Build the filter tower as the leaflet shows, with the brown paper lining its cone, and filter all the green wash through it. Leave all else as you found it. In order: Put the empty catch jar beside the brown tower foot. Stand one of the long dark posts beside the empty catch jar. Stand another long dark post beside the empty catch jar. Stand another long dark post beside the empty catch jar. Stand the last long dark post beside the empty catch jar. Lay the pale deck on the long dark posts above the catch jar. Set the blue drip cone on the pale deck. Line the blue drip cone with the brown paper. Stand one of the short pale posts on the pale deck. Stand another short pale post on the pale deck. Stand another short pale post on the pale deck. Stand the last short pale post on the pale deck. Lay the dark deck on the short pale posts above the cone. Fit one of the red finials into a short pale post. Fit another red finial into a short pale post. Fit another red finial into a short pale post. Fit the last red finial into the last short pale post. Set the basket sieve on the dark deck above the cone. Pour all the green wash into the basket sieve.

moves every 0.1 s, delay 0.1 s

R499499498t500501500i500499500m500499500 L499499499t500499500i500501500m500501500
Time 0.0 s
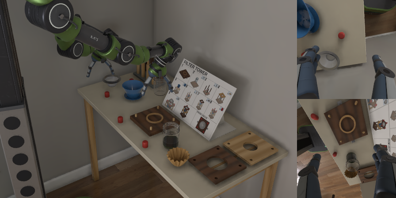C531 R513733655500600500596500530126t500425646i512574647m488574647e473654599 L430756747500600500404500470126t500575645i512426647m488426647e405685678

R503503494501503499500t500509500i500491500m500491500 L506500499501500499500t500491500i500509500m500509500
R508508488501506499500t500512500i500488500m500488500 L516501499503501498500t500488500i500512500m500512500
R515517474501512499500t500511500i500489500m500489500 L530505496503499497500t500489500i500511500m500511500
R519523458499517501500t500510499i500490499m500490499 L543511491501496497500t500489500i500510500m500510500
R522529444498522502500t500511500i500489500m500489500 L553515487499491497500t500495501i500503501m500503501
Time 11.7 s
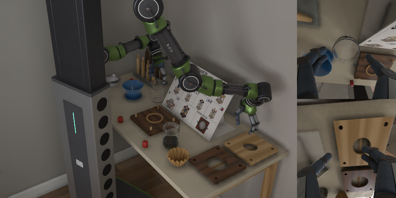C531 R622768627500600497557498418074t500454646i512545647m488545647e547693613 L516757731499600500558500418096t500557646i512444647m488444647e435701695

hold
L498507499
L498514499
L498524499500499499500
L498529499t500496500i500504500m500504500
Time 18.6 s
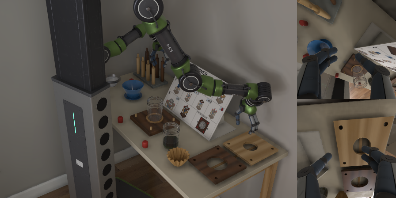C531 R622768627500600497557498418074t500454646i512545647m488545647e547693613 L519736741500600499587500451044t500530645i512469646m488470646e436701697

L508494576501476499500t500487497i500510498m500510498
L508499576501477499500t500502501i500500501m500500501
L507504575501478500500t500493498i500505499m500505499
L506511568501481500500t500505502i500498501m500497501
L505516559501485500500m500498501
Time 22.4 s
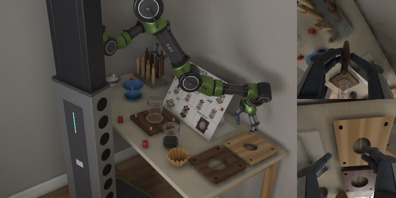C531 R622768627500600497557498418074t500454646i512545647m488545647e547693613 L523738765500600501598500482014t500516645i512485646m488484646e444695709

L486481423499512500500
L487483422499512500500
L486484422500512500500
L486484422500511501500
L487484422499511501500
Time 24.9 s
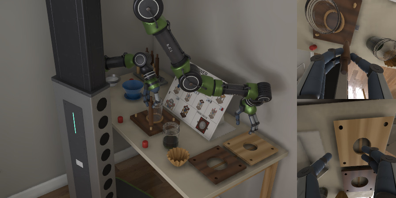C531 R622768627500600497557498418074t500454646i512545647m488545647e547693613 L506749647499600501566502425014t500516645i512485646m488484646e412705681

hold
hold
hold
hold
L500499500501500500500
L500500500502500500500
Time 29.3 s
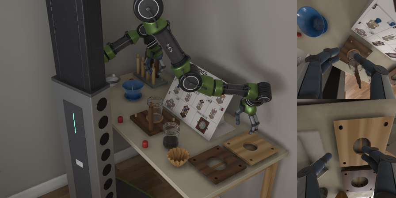C531 R622768627500600497557498418074t500454646i512545647m488545647e547693613 L511732708499600501589501455035t500527645i512474647m488475646e420704683

L503500576500487500500
L503500576500487500500
L503500576501487499500
L503500575501487499500
L502500575501487499500
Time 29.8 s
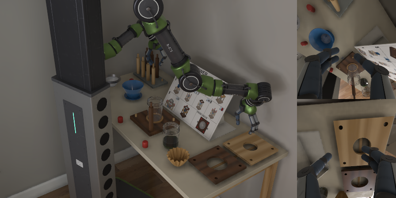C531 R622768627500600497557498418074t500454646i512545647m488545647e547693613 L513733737499600500596501470036t500527645i512474647m488474646e430703692

L503500576501487500500
L503500576501487500500
L503501576501487500500
L503502575500487499500
L502506574500487499500
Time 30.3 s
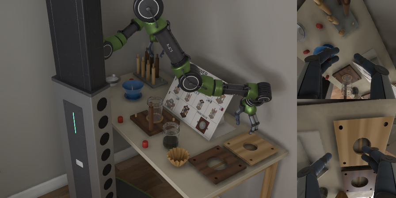C531 R622768627500600497557498418074t500454646i512545647m488545647e547693613 L515733766499600500599501487036t500527645i512474647m488474646e439698706

L502510572500487499500
L502515565501489499500
L502518556501492499500
L501520541501495499500
L500518528501497500500
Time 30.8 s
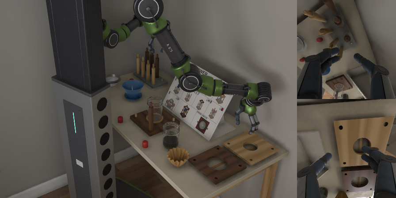C531 R622768627500600497557498418074t500454646i512545647m488545647e547693613 L517738791500600499600500502036t500527645i512474647m488474646e446689721

L499513515
hold
hold
L499500501
hold
hold
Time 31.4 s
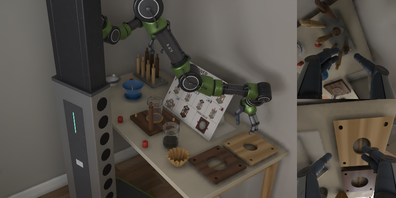C531 R622768627500600497557498418074t500454646i512545647m488545647e547693613 L517742797500600500600500504036t500527645i512474647m488474646e448686726

L499509499
L500520499500500499500
L500532499
L500538499t500497500i500504500m500504500
L499536499t500496500i500505500m500505500
L499530499i500505500
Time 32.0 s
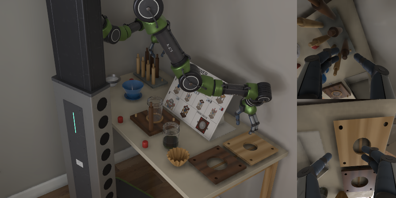C531 R622768627500600497557498418074t500454646i512545647m488545647e547693613 L517750797500600500600500504035t500527645i512474647m488475646e448685727

L499520499t500496500i500505500m500505500
Lt500496500i500505500m500505500
Li500505500m500505500
Lt500496501i500505500m500505500
Lt500496501i500505500m500505500
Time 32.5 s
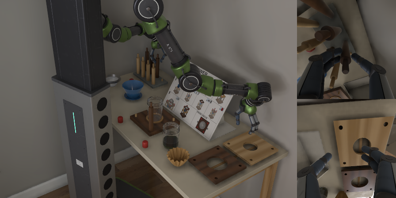C531 R622768627500600497557498418074t500454646i512545647m488545647e547693613 L518758797500600500600500504022t500521645i512482647m488482647e449684728

L498499500t500496500i500505500m500505500
Lt500498499i500501499m500501499
L498498500t500493497i500505498m500504498
L498490500t500488495i500509496m500508497
L499479498t500485494i500512496m500511496
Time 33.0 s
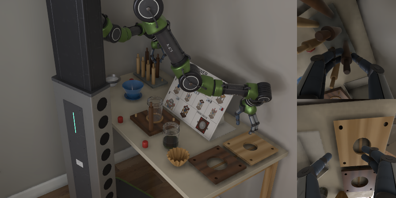C531 R622768627500600497557498418074t500454646i512545647m488545647e547693613 L517758797500600500600500504016t500518645i512485647m488485646e449684728

L501466491500502500500i500512495m500511496
L504457480500503500500m500511496
L508455463500507500500
L511458448500509500500
L512465435500512500500
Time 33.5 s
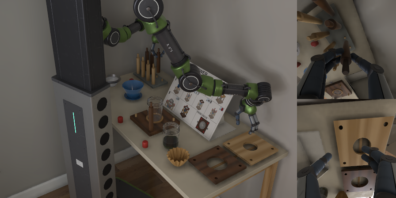C531 R622768627500600497557498418074t500454646i512545647m488545647e547693613 L519745791500600500600500500014t500517645i512485646m488486646e448687723

L512472428500512500500
L510479424500513501500
L508485422499513501500
L506488421499514501500
L504490420499514500500
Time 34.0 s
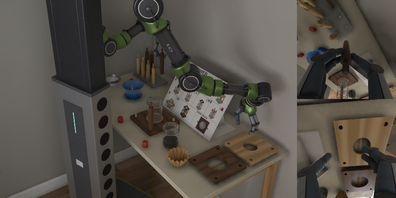C531 R622768627500600497557498418074t500454646i512545647m488545647e547693613 L524736760500600501598500482014t500517645i512485646m488486646e443696706

L504491420500514500500
L504493420500513500500
L506495420499513501500
L507497421499513501500
L509499421499513500500
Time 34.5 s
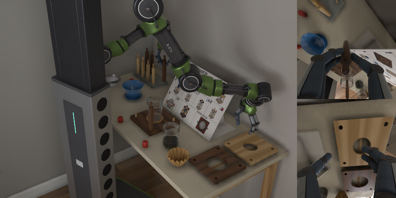C531 R622768627500600497557498418074t500454646i512545647m488545647e547693613 L526733733499600501594501466014t500517645i512485646m488486646e439700696

L510501421499513500500
L512503421499513500500
L512504421500513500500
L513506421500513500500
L513509421500513500500
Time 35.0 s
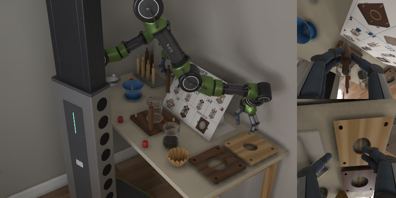C531 R622768627500600497557498418074t500454646i512545647m488545647e547693613 L531734700499600502586502449014t500517645i512485646m488486646e436702686

L513515423499513500500
L513521427499512500500
L511529436499511499500
L508534448499508499500
L505534465500506499500
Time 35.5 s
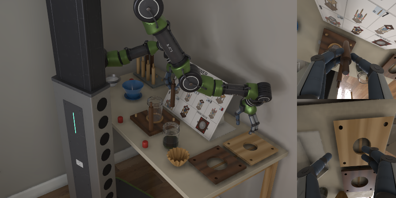C531 R622768627500600497557498418074t500454646i512545647m488545647e547693613 L536743673499600502577502436014t500517645i512485646m488486646e438702681

L502529480
L500520491
hold
L498504499499500500500
hold
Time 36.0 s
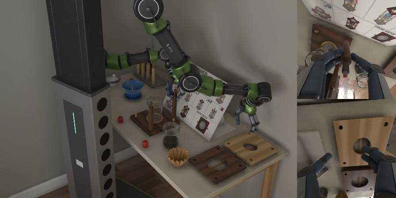C531 R622768627500600497557498418074t500454646i512545647m488545647e547693613 L537751668499600502575502434014t500517645i512485646m488486646e438702680

hold
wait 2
L499499500499500499500
L498500501
L498502501
L498504501
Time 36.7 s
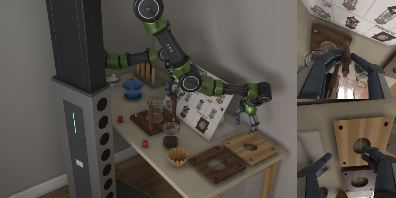C531 R622768627500600497557498418074t500454646i512545647m488545647e547693613 L537751668499600500575501434014t500517645i512485646m488486646e438702680

L499506500
L499506500
L499506500
L498506500
L498506500m500512495
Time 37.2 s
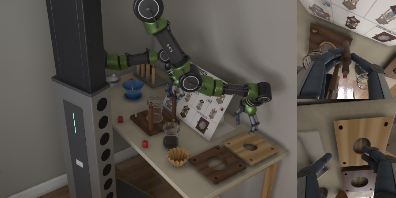C531 R622768627500600497557498418074t500454646i512545647m488545647e547693613 L537753668500600500575500434014t500517645i512485646m488486646e437702680

L498506500
L499506500
L499506500
L499506500
L499506499
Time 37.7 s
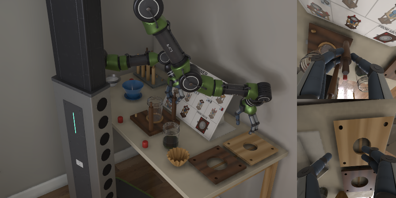C531 R622768627500600497557498418074t500454646i512545647m488545647e547693613 L537756668500600500575500434014t500517645i512486646m488486646e437702680

hold
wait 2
L498500500
hold
hold
Lt500494498i500506498m500506498
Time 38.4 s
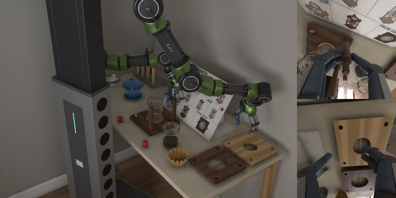C531 R622768627500600497557498418074t500454646i512545647m488545647e547693613 L537757668500600500575500434014t500517645i512486646m488486646e437702680

L499499500t500501500i500501500m500501500
Lt500502500i500499500m500498500
L499498500t500502500i500497500m500497500
L499490500t500503500i500496500m500496500
L498480500t500506500i500492500m500492500
L498469500
L498463502t500503500
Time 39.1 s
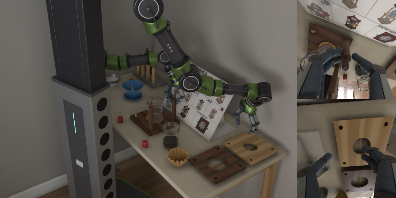C531 R622768627500600497557498418074t500454646i512545647m488545647e547693613 L537753668500600500575500434028t500524645i512478646m488478646e437702680

L497458509500498500500
L495455519500495500500
L491457535500491500500
L488462551500487500500
L485472564500484500500
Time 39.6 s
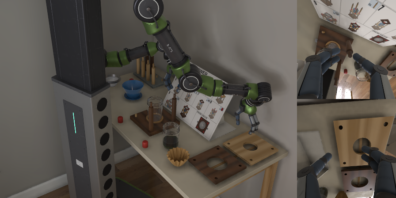C531 R622768627500600497557498418074t500454646i512545647m488545647e547693613 L535737677500600500580500440031t500525645i512476647m488476646e437702682

L484480571500483500500
L483489574500482500500
L483494575500482500500
L482498576500481500500
L482499577501481500500t500502500i500498500m500498500
